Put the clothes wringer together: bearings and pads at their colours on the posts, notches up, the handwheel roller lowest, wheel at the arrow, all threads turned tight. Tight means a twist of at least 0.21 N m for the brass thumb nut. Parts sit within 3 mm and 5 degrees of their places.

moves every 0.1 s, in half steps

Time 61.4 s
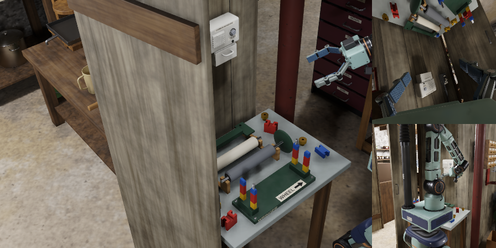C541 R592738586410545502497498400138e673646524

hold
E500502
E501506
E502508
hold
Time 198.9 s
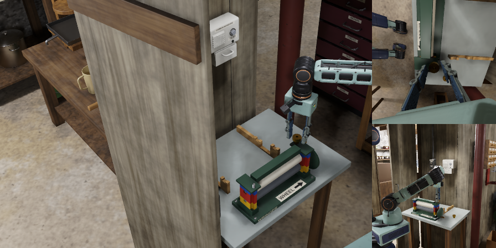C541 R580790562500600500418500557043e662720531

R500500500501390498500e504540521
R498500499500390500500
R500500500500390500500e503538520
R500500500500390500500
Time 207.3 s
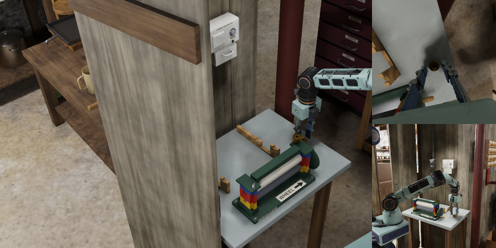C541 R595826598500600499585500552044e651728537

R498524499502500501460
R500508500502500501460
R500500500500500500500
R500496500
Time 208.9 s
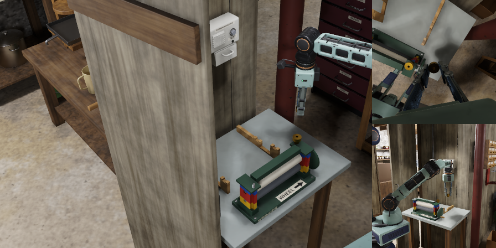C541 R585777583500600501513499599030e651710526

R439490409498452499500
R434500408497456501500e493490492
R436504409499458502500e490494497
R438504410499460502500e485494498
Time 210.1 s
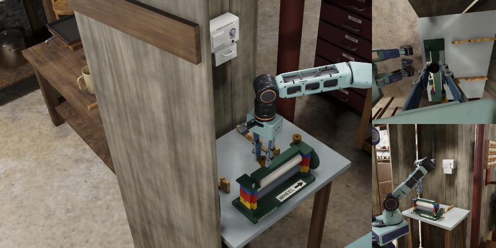C541 R544778526500600500427500569030e632706524

R438506410500458500500e435512502
R442508415499460502500e437512497
R460522441499466502500e455516502
R481532473499474502500e478520511
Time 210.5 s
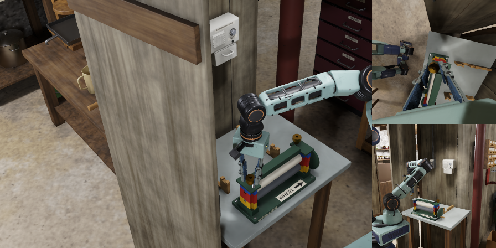C541 R532782508500600500409500542030e618708524

R495524493499486502500
hold
hold
hold
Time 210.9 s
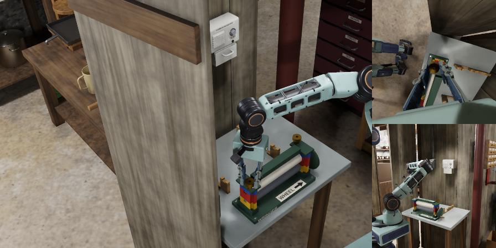C541 R532784507500600500408500538030e618710525

R509500512
R517500523
R519498527498500499500
R519500524499500497500
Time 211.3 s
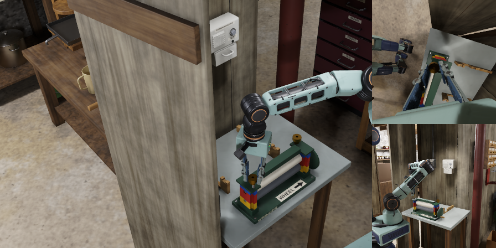C541 R535784511500600499408500538030e621710526

R510504515
R504508505
R500512500
R500512500
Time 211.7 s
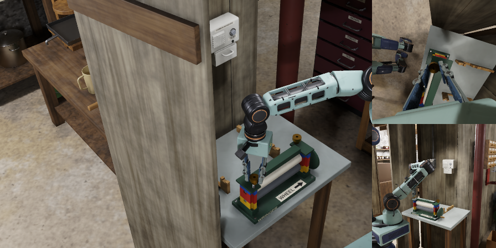C541 R536786513501600500408501538030e622711526

R500512500
R500512500
R500512500
R500510500
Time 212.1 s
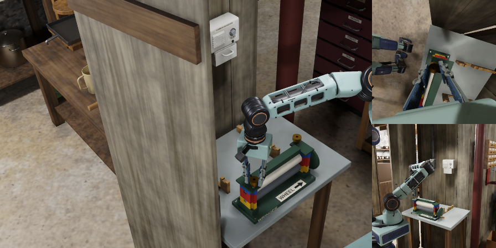C541 R536789513501600500408501538030e622711527

hold
hold
hold
R503500499500548500500e501486489
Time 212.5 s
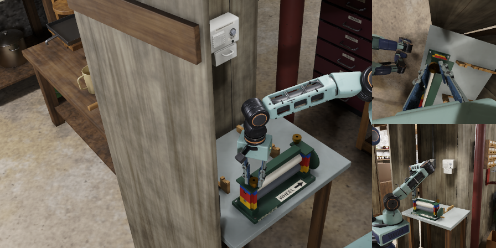C541 R536790513500600500409501542030e622712527

R503502499500596500500
R504502497501612498500e500458463
R504502497501612498500
R505502496500612500500
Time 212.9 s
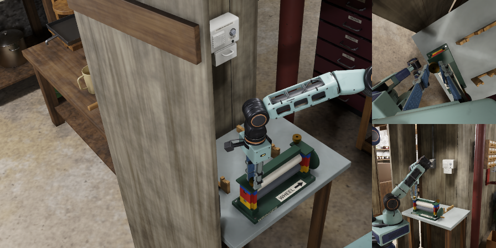C541 R536790513500600500471500596030e622704520

R505502496500616500500e496460459
R505502496499614497500
R503502495499614497500
R500500496500612500500e489470455
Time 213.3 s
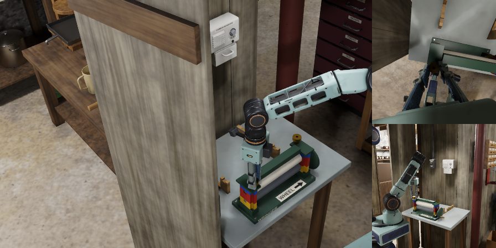C541 R536790513500600500554500584029e620695510

R500500496500612500500
R500500496500614500500
R500500496501614498500e486478460
R499500497501612498500
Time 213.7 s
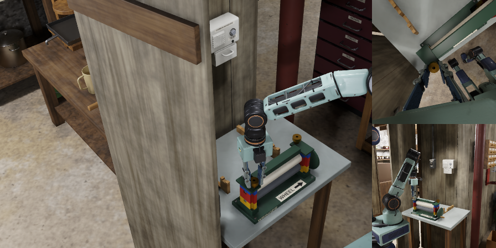C541 R536790513500600500599500513029e617690501

R499500497500612500500
R499500497500612500500e488488468
R499502497500612500500
R500502500500614500500
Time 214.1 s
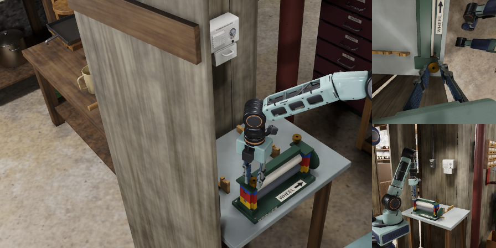C541 R535790513500600500575500434029e614687494

R500502500501612498500e489492478
R500502500501612498500
R502502501500606500514
R503502499500566500500
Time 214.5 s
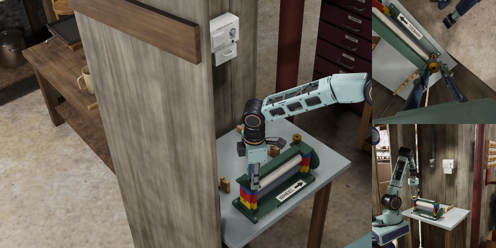C541 R535790513500600499506499400032e612685489

R501502498500522500500
hold
hold
hold
R500498500500452500500
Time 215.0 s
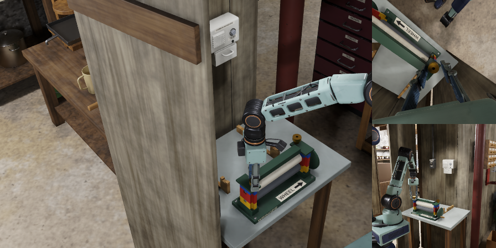C541 R535790513500600500502500400043e612685488

R500498500500406500500e510506524
R502500501500390500500
R500500500500388500500
R498500499500388500500e509512528
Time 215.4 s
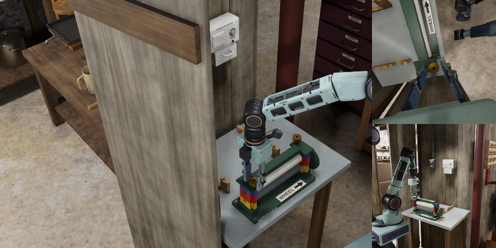C541 R535790513500600500571500430043e614686493

R500500500500386500500
R502500501500386500500
R501498498500388500500e512516536
R500500500500388500500
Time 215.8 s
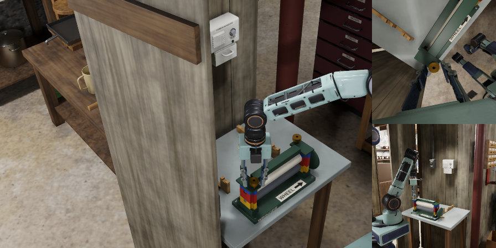C541 R535790512500600500600500507043e617689499

R499500502498388499500
R498500499498388499500e509524542
R498500499500388500500
R500500500500388500500e511530545
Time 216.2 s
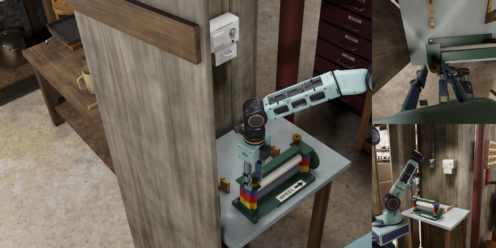C541 R535790513500600500560500580043e619694508

R501500498500388500500
R500500500500390500500e510534544
R500498500500390500500
R500500500500388500500e505540544
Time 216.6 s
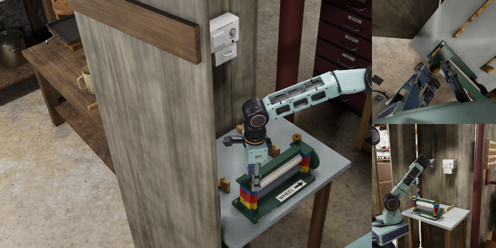C541 R535789513500600500479500598043e621701518

R500500500500388500500
R500500500500388500500e502544538
R500500500500390500500
R500500500500390500500e498544533
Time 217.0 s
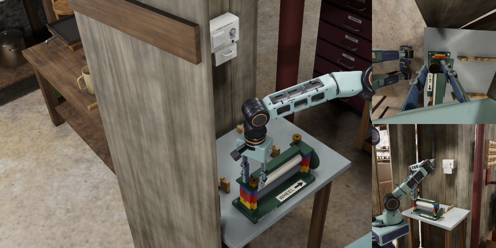C541 R536790513500600499413500549043e622711526

R501498498500388500500
R501500498502388501500e495544529
R500500500502388501500
R498500499500388500500e491544525
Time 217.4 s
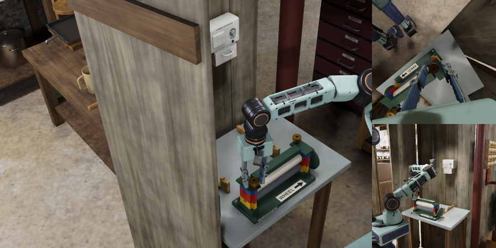C541 R536789513500600500403500476043e621720533

R498500499500390500500
R500500500500388500500e489542519
R500500500502388501500
R500500500502388501500e489538515
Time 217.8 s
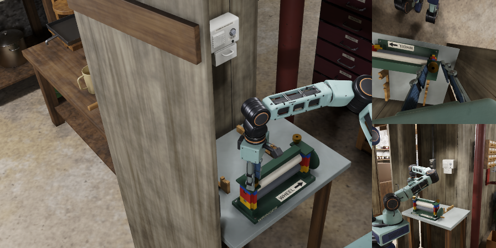C541 R536789513500600499463499407043e619729537

R501498498503396499460
R500500500501436498460
R500500500500478500460
R500500500500496500467
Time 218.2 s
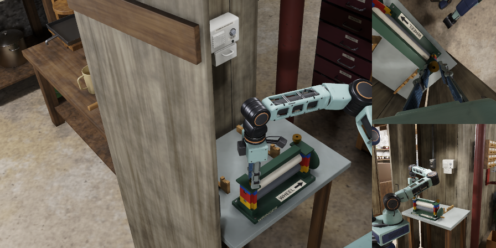C541 R536789513500600500513500401029e618734539

R500500496
hold
hold
hold
R500500496498548499500e504490497
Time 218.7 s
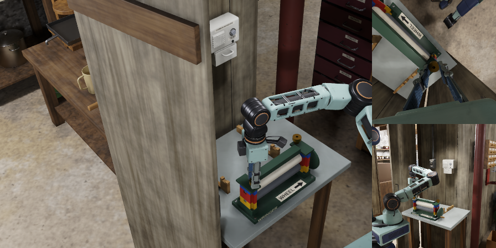C541 R536789513500600500509500400029e618734539

R500500496497596501500
R500500496497612501500e511464485
R501500494497616501500
R501500494498616499500e508460482
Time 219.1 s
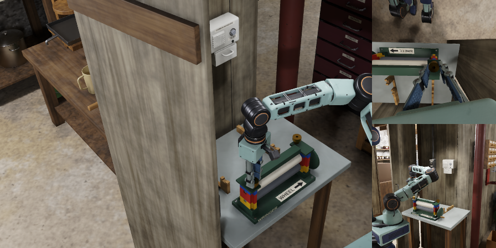C541 R536789513500600500432500427029e620726536

R501502494497614501500
R499502493497614501500e507460479
R499502493497614501500
R499502493497612501500e504458472
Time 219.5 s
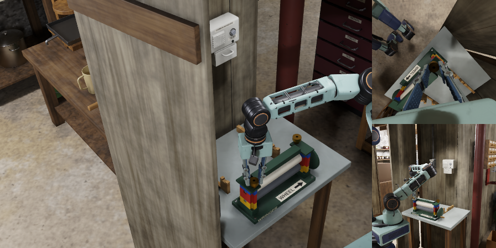C541 R536789513500600500400500502029e622717531

R499502493497616501500
R499502493497616501500e500458468
R498502492497616501500
R497502494497616501500e497458464
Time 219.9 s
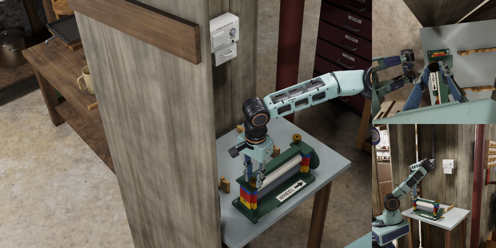C541 R536789513500600500437500577029e622708524

R497502494497614501500
R497502494497614501500e496460459
R497502494497614501500
R498502495497614501500e492466457
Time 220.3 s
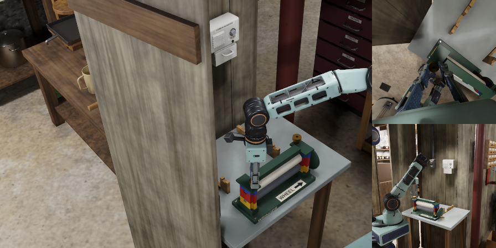C541 R536789513500600500515500599029e621699515

R497502496500616500500
R497502496500616500500e489470457
R497502496499616502500
R497502496499616502500
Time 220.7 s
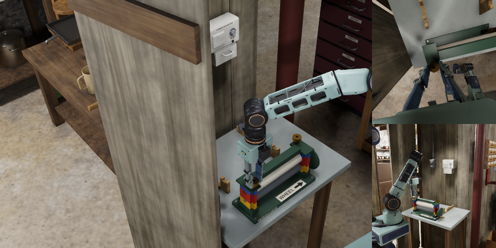C541 R536789513500600500579500562029e619692505

R499502497499616502500e489478462
R499502497499614502500
R499502497500616500500
R501502498500616500500
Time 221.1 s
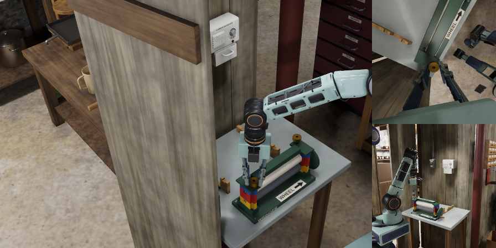C541 R536789513500600500596500470029e616688497

R501502498500614500500e491490472
R501502498500614500500
R501502498500616500500
R503502499500614500500
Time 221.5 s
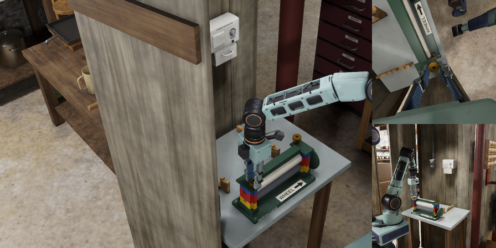C541 R535789513500600500541500409029e613686491

R504502497500606500514e495494481
R504502497500568500500
R504502497500524500500
R500500500500506500500
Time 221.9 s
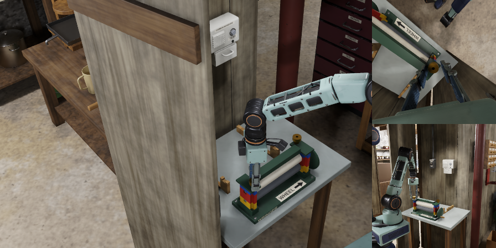C541 R536790512500600500501500400043e613685488

hold
hold
R500498500500454500500
R499498502500406500500
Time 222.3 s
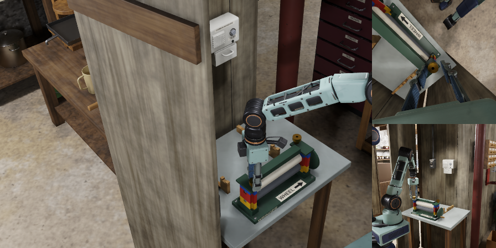C541 R536789512500600500525500403043e613685489

R499500502500390500500
R500502500500388500500e512508527
R500500500500388500500
R500500500500388500500
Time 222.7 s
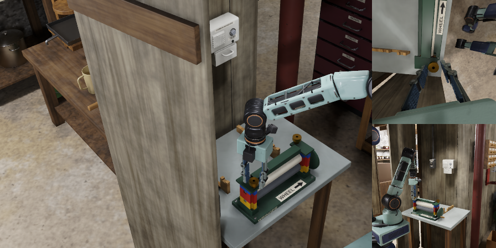C541 R536789513500600500589500454043e615687494

R498500499500392500500e512514532
R500500500500390500500
R501500503500390500500
R500500500500390500500e512520541
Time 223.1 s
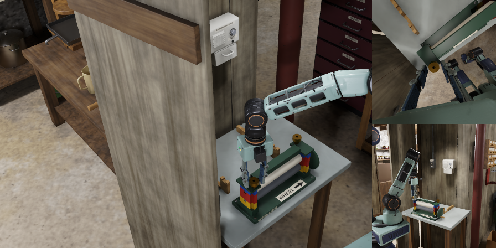C541 R536789513500600500597500526043e617690500

R500500500500388500500
R500500500500390500500e511528545
R499500497500390500500
R500500500500390500500
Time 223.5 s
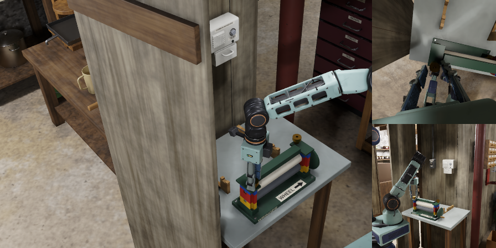C541 R536789513499600500534500594043e620695510

R499500502501390498500e505534544
R500500500501390498500
R500502500500390500500e505540544
R500500500500390500500
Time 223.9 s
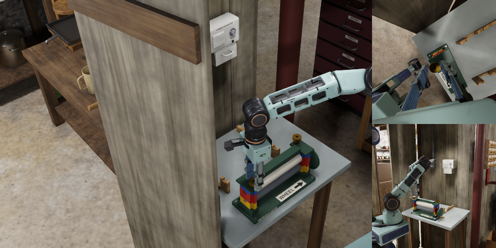C541 R536789513500600500453500588043e622703520

R500500500500390500500e501544539
R500500500500390500500
R500500500500388500500e497546535
R498500499502390501500
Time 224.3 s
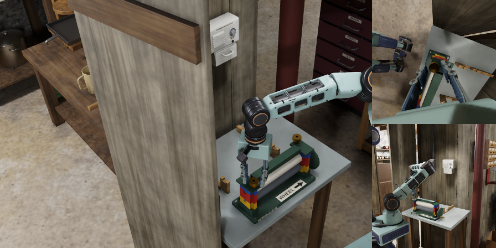C541 R536789513500600499403500523043e622713528

R498502499502390501500e493542528
R500500500501390498500
R500500500501390498500e491544525
R500500500500390500500
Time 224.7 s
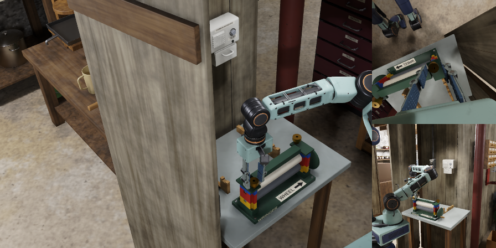C541 R536789513500600500418500443043e620722534

R500500500500388500500e493542521
R500500500500390500500
R500502500500390500500e491538516
R500500500502398501460
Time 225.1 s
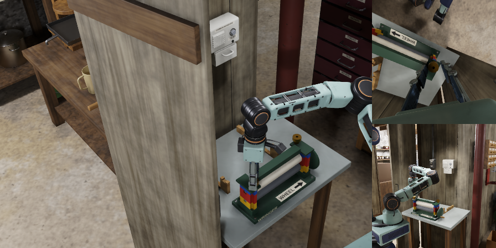C541 R536789513500600499487499401043e619731538

R500500500502436501460
R498500499500478500460
hold
R499500497500500500500
hold
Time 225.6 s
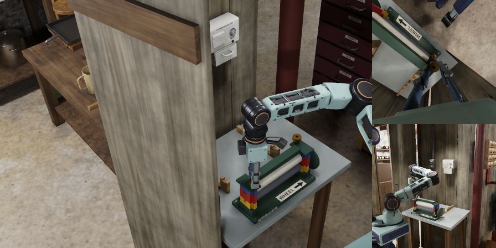C541 R536789513500600500506500400029e618733539

hold
R499500497498548499500e500492496
R499500497498596499500
R499500497500612500500e508464486
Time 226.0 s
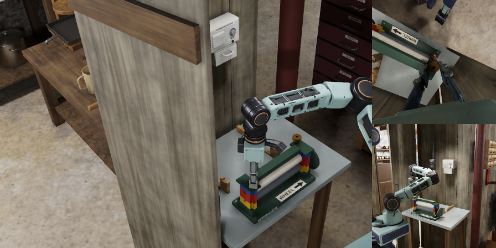C541 R536789513500600500473500404029e619730537

R499500497500614500500
R499502497497614501500
R500502496499614502500e509460480
R500502496500614500500
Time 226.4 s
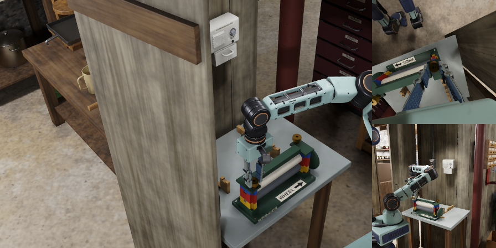C541 R536789513500600500410500457029e621721534

R500502496497614501500e505460475
R498502495497612501500
R498502495497612501500e502458471
R498502495500616500500
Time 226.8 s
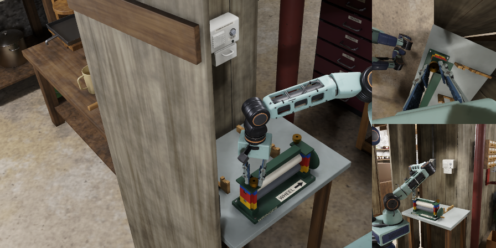C541 R536789513500600500408500539029e622712528

R497502496500612500500e499458465
R497502496499614502500
R497502496499614502500
R497502496499614502500e496460459
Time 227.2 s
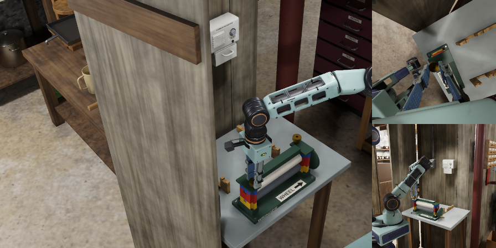C541 R536789513500600500468500595029e621703519

R497502496499614502500
R497502496499614502500e491466458
R499502497500616500500
R499502497497612501500
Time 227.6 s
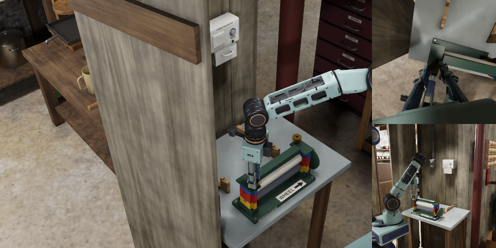C541 R536789513500600500550500587029e620695510

R498502499499614502500e491474458
R498502499500614500500
R498502499500614500500
R498502499500612500500e488482464
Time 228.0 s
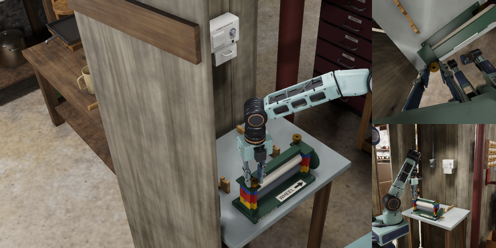C541 R536789513500600500596500529029e617690501

R500502500500612500500
R500502500500612500500
R501502498500610500500e491488472
R501502498500612500500
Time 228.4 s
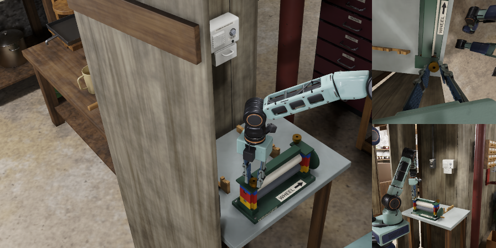C541 R536789513500600500580500439029e615687494

R501502498500612500500
R501502498500610500500
R501502498500602500514e494496483
R501502498500566500500
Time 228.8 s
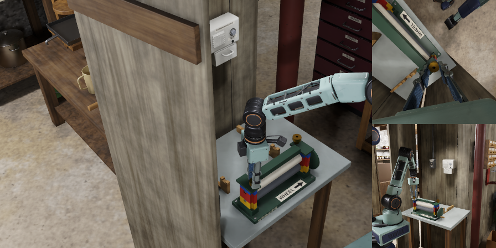C541 R535789513500600500509500400030e613685488

hold
hold
R500500500500500500500
hold
hold
